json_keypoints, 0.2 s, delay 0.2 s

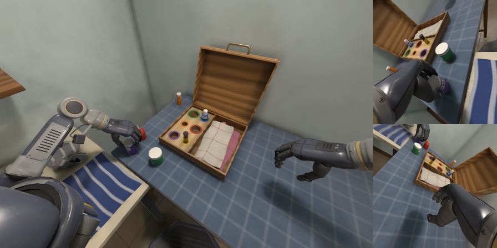R 337 -246 163, -1 0 -100, 57 82 0, 41, tips 15 19 124, 21 75 125, 4 75 125, -13 75 122, -27 78 109. L 390 322 61, 0 0 -100, -41 91 0, 42, tips 15 -17 125, 21 -74 126, 4 -74 125, -13 -75 121, -28 -79 110. Base. Head 11 46. Camera 111 16 532, 68 14 -72, 20 -98 0
{"right": {"points": [337.4, -246.2, 283.2, 319.2, -271.3, 163.3, 354.3, -221.3, 163.1], "thumb": [14.5, 18.7, 124.2], "index": [21.0, 74.9, 125.2], "middle": [4.0, 74.8, 125.4], "ring": [-12.7, 75.3, 121.8], "little": [-27.5, 77.6, 109.3]}, "left": {"points": [389.9, 321.7, 181.0, 377.4, 349.9, 61.0, 402.8, 293.5, 61.1], "thumb": [15.0, -17.3, 124.7], "index": [21.2, -73.7, 125.6], "middle": [4.4, -74.4, 125.4], "ring": [-12.7, -74.5, 121.2], "little": [-27.5, -79.4, 109.6]}, "base": [0.0, 0.0, 0.000], "head": [0.199, 0.800]}

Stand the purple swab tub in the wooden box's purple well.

{"right": {"points": [337.3, -246.2, 283.2, 319.1, -271.3, 163.3, 354.3, -221.1, 163.1], "thumb": [14.7, 18.7, 124.2], "index": [21.0, 75.0, 125.2], "middle": [4.1, 74.9, 125.4], "ring": [-12.7, 75.4, 121.7], "little": [-27.4, 77.5, 109.3]}, "left": {"points": [390.0, 321.7, 181.1, 379.5, 345.5, 61.1, 400.9, 297.9, 61.1], "thumb": [15.0, -18.8, 123.8], "index": [21.3, -69.6, 125.7], "middle": [4.4, -66.3, 125.4], "ring": [-12.7, -68.1, 121.2], "little": [-27.5, -74.5, 109.6]}, "base": [0.0, 0.1, 0.001]}
